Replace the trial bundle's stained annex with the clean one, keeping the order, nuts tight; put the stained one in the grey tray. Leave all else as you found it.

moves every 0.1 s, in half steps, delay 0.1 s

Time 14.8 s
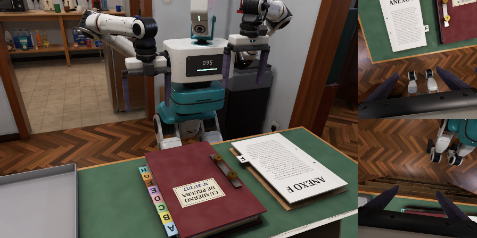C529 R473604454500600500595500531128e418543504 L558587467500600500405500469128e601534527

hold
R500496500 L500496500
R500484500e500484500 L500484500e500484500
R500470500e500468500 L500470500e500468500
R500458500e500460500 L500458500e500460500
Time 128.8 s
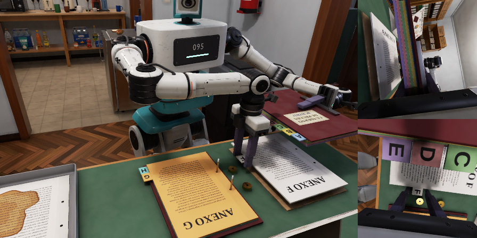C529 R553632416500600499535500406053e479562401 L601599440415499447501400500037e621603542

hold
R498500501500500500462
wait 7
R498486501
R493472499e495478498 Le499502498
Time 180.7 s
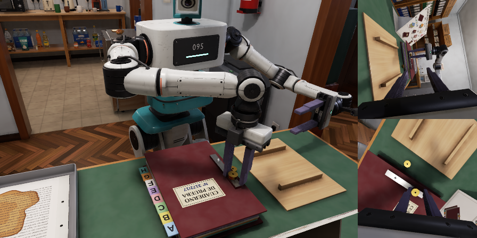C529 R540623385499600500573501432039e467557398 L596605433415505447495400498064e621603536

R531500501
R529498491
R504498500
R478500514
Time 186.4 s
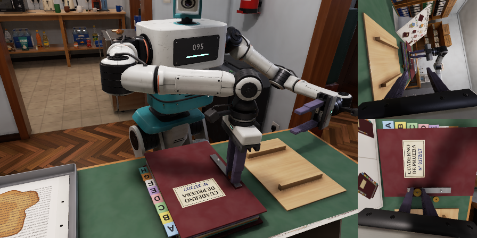C529 R538623385500600500481500598042e464555398 L596605433415505447495400498064e621603536

hold
hold
R502496499500494500500
R500492500500486500500
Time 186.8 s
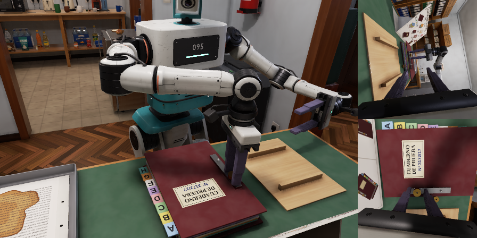C529 R538623385500600500479500598042e464555398 L596605433415505447495400498064e621603536

R500488500500470500500
R500480500500452500500
R501474502500434500500
R502472505500418500500e501484502
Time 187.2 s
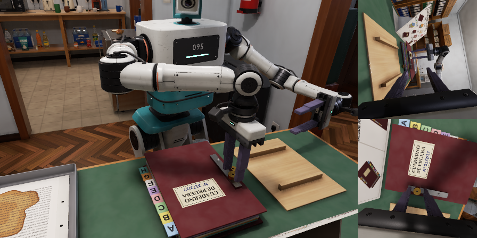C529 R538618385500600500447500585042e464554398 L596605433415505447495400498064e621603536

R504478514500406500500e501484502
R507486525500402500500
R509494533500400500500
R510498537500400500500
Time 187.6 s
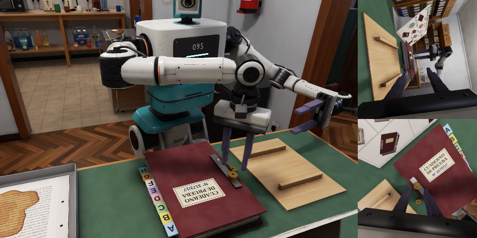C529 R539615389500600500407500536042e464552398 L596605433415505447495400498064e621603536

R510500537500400500500
R509500540500400500500
R509500540500400500500
R510500537500400500500
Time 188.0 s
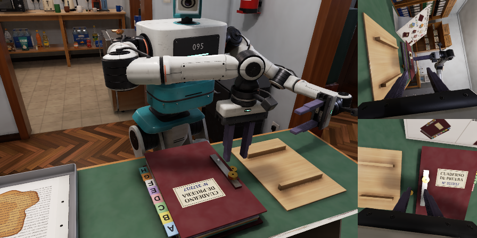C529 R541615399500600500412500452042e466553398 L596605433415505447495400498064e621603536

R510502537500400500500
R511502539500400500500
R509508533500400500500
R507518525500402500500
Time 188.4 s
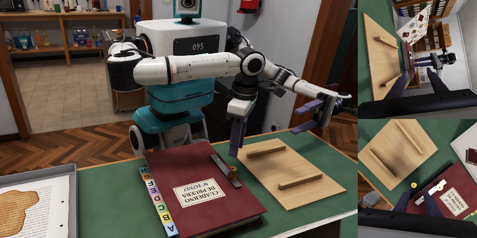C529 R544616407500600500470500404042e469554399 L596605433415505447495400498064e621603536

R506528517500412500500
R501534508500426500500
R499532503500444500500
R500522500500464500500
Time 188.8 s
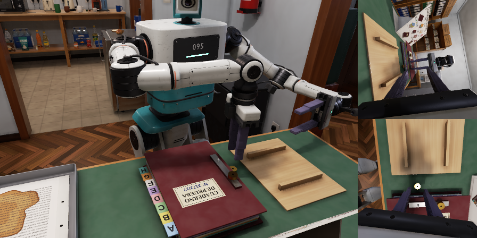C529 R544622409500600499527499404042e470558399 L596605432415505447495400498064e621603536

R500512500500480500500
hold
hold
R500500500
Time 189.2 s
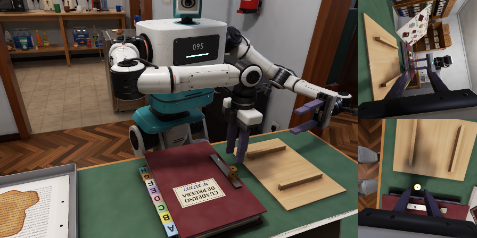C529 R544624409500600500535499406042e470559398 L596605433415505447495400498064e621603536

hold
R500506500
R500520500
R500536500
R500552500
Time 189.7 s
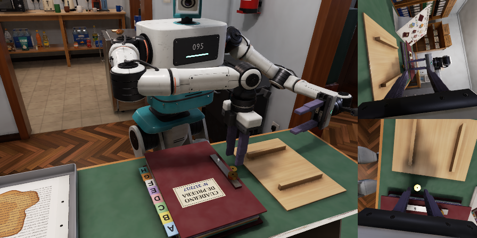C529 R544628409500600499535499406042e470561398 L596605433415505447495400498064e621603536

R500554500
R500542500
R502524499
R500510500
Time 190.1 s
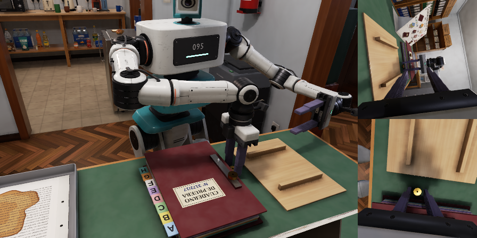C529 R544637409500600499535500406042e470566399 L596605433415505447495400498064e621603536

hold
R500500500
R500500500502500499474
hold
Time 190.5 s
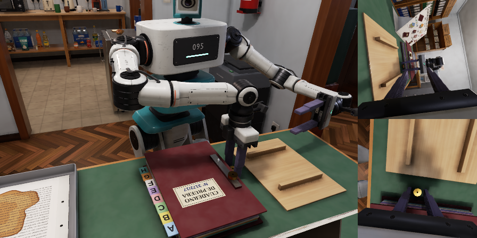C529 R544638409500600500535500406042e470566399 L596605433415505447495400498064e621603536

R500500500500500500500
hold
hold
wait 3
R500484500
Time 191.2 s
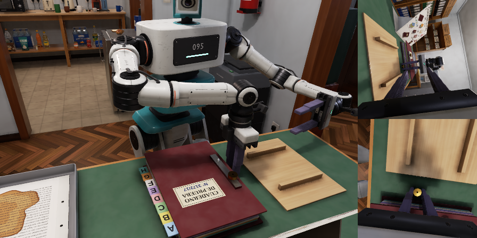C529 R544638409500600500535500406026e470566399 L596605433415505447495400498064e621603536

R500468500500496500500
R500466500500480500500
R500470500500462500500
R500470500501440502500e502478499
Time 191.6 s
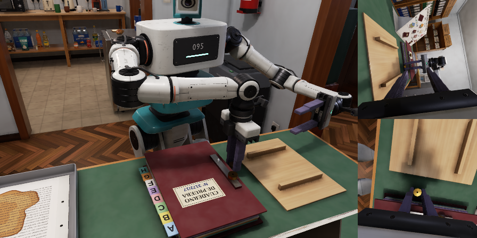C529 R544632409500600500545500411026e469563398 L596605433415505447495400498064e621603536

R500470500501422502500e503476501
R500468500500410500500
R500466500500402500500
R499466498500398500500
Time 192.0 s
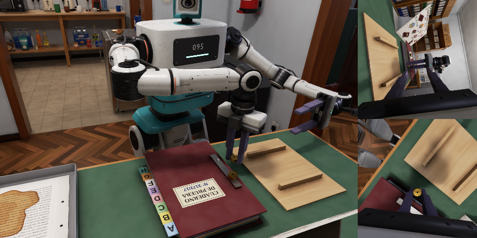C529 R544625409500600500589500453026e470558399 L596605433415505447495400498064e621603536

R497468499500398500500
R492474497498398501500
R486482493498398501500
R478490490500400500500
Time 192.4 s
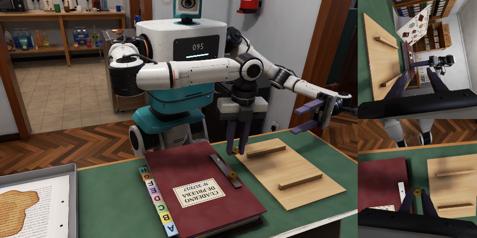C529 R543618408500600500596500530026e468556398 L596605433415505447495400498064e621603536

R473496488500404500500
R475500489501416502500
R481502491501432502500
R486502493500452500500
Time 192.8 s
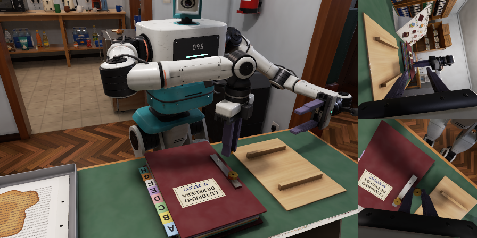C529 R538618406500600500556500583026e463557397 L596605433415505447495400498064e621603536

R489500496500470500500
R495500498500484500500
hold
hold
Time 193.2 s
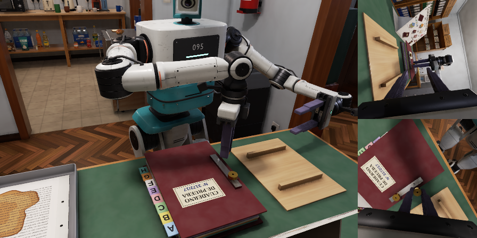C529 R536618405500600500538500593026e462558397 L596605433415505447495400498064e621603536

R488500497
R476502491
R476508491
R482514495
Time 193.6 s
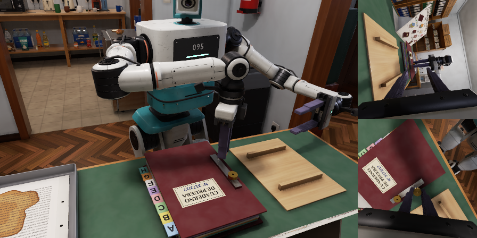C529 R533618404500600500538500593026e458558397 L596605433415505447495400498064e621603536

R492518497
R497518499500506500500
R500512500500540500500
R500504500500576500500e500496500
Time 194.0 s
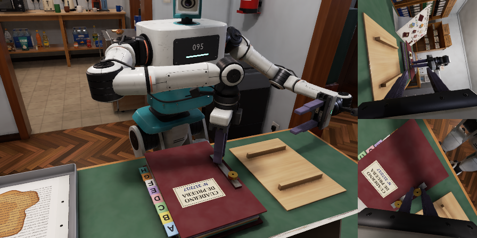C529 R531622403500600500543500590026e456560397 L596605432415505447495400498064e621603536

R501502502500590500500
R501502502500594500500
R501502502500594500500
R501502502500592500500
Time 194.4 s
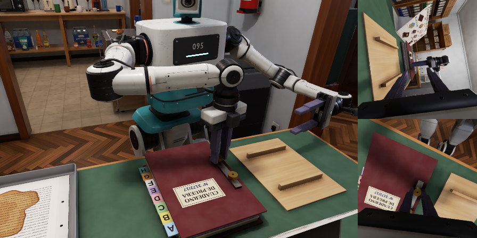C529 R531622403500600500591500542026e456559397 L596605432415505447495400498064e621602535

R501502502500592500500e500494500 Le502500499
R501502502500594500500
R501502502500594500500
R501502502500594500500
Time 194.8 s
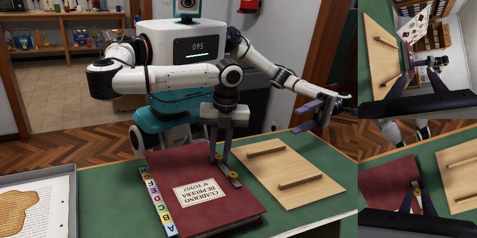C529 R531622403500600500598500481026e456558397 L596605433415505447495400498064e621603536

R503502501500594500500
R503500501500594500500
R503500501500594500500
R503500501502586499500
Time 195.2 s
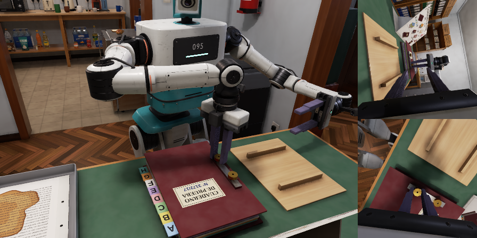C529 R531622403500600500561500421026e456559397 L596605433415505447495400498064e621602536

R503500501502554499500
hold
R503500501500502500500
hold
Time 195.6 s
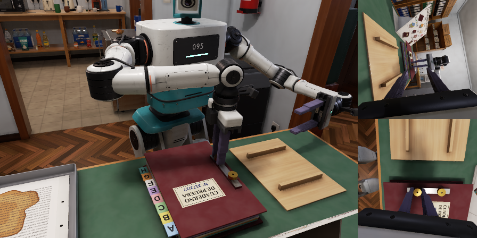C529 R531622403500600500524500403026e456559397 L596605433415505447495400498064e621602536

hold
R503502501499498498512
hold
hold
hold
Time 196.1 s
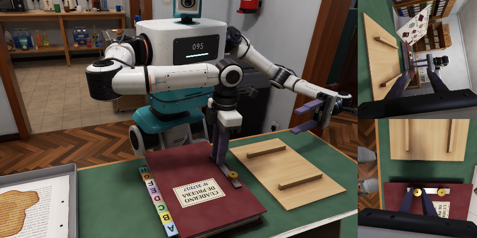C529 R531622403500600500524500403026e456559397 L596605433415505447495400498064e621602536

hold
R502500499500500500500
R500498500e500494500
R497500508e496494500
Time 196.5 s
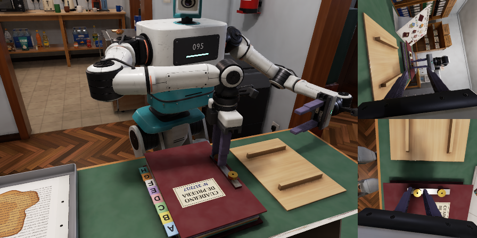C529 R531622404500600500524500403038e456558397 L596605433415505447495400498064e621602536

R492502512e491498500
R484504507e485498500
R474502501e476498500
R470500507
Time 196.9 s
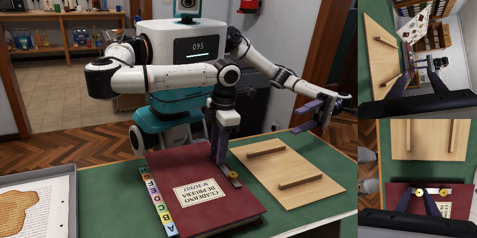C529 R529623405501600499523499403039e453558397 L596605432415505447495400497064e621603536

R472500517
R478500530
R490500535
R504500533
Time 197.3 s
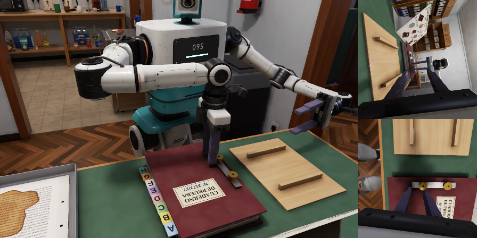C529 R523623408500600499523499403038e449558397 L596605432415505447495400498064e621603536

R512500527
R524500524
R533500516
R536500508
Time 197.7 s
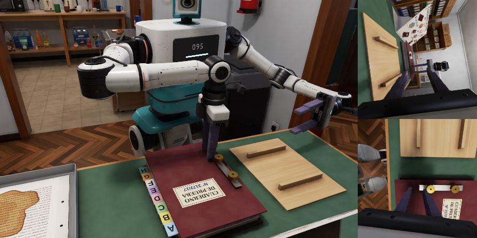C529 R526623413499600499523500403037e454558397 L596605433415505447495400498064e621603536

R534500502
R531500495
R529500487
R524500476
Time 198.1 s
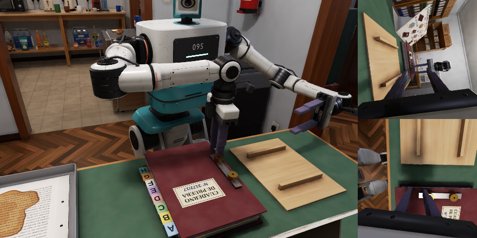C529 R532623414499600500524501403037e460558397 L596605433415505447495400498064e621603536

R514500467
R500500465
R490500467
R475500470
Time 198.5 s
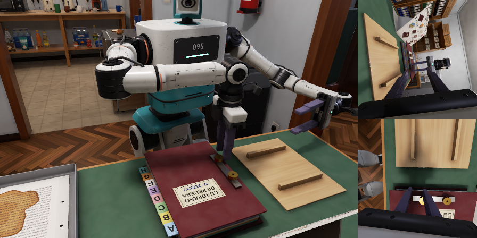C529 R536623410501600501524500403037e461558397 L597605433415505447495400498064e621603536

R462500480
R461500491
R466500498501500502500
R469500503
